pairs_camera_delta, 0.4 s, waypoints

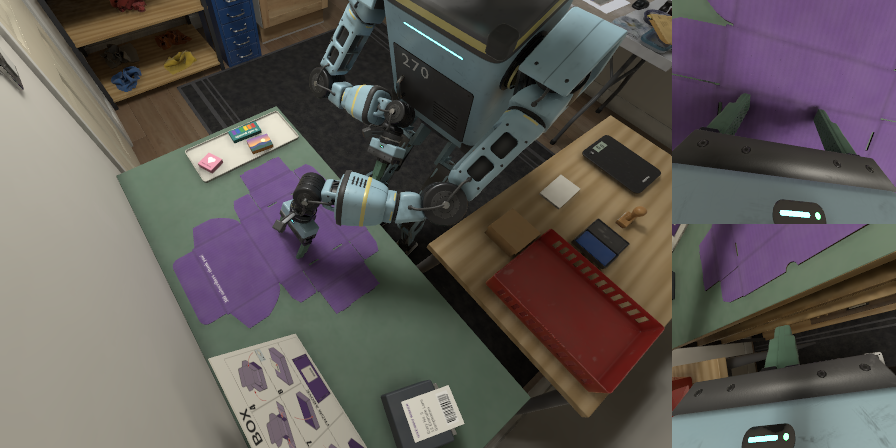R 123 -137 1011, -30 89 34, -55 -46 70, 0. L -130 50 924, -32 62 71, -58 -73 37, 90. Base. Camera 857, 4 -48 -87

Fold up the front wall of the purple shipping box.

R: position x=+0 y=+1 z=+0 rotation rx=+0.0 ry=-0.1 rz=-0.4 | L: position x=-1 y=+4 z=+9 rotation rx=+0.0 ry=-0.1 rz=+0.1 | base forward=+0 left=+0 turn_left=+0.0
